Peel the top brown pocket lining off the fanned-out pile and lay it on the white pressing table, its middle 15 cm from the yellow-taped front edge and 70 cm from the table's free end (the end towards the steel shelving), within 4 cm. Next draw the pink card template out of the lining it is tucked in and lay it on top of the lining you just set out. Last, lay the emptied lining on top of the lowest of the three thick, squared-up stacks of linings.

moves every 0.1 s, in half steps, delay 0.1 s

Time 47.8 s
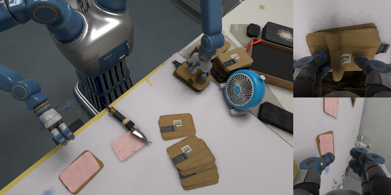C564 R437680295560547435532412465030t500473616i515525617m484526617e340634368 L577699386500600500430500571049t500537616i515465618m485465618e551592436

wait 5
L498492499
L497476501
L497456503
L496442505
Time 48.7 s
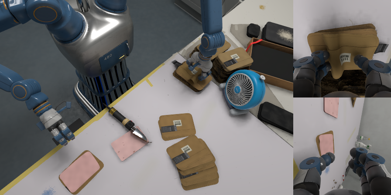C564 R437680295560547435532412465030t500473616i515525617m484526617e340634368 L577697386500600500430500571050t500537616i515464618m485464618e551590437

L490432509
L484424516e482450534
L481422519
L480428521
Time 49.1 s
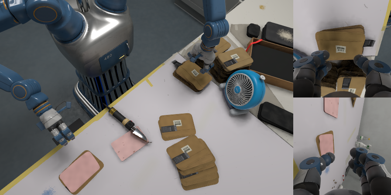C564 R437680295560547435532412465030t500473616i515525617m484526617e340634368 L575682388501600500430500571050t500537616i515464618m485464618e547580443

L480440521
L483452518
L489468513
L496486507
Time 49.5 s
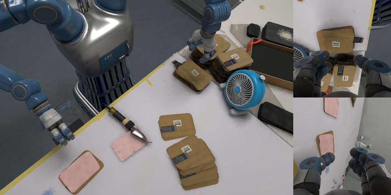C564 R437680295560547435532412465030t500473616i515525617m484526617e340634368 L571669393501600500430501571050t500537616i515464618m485464618e542570449

hold
hold
hold
L500500500
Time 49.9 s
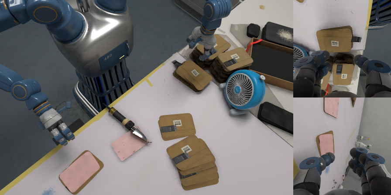C564 R437680295560547435532412465030t500473616i515525617m484526617e340634368 L570667393500600500430500571050t500537616i515464618m485464618e541569450

hold
hold
hold
hold
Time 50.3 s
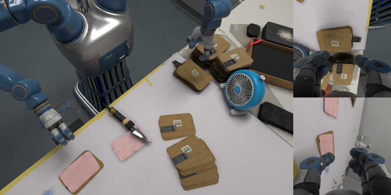C564 R437680295560547435532412465030t500473616i515525617m484526617e340634368 L570667393500600500430500571050t500537616i515464618m485464618e541569450

hold
hold
hold
hold
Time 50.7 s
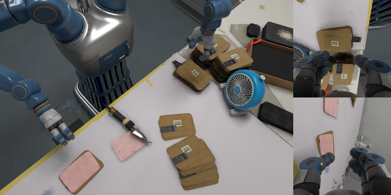C564 R437680295560547435532412465030t500473616i515525617m484526617e340634368 L570667393500600500430500571050t500537616i515464618m485464618e541569450

done
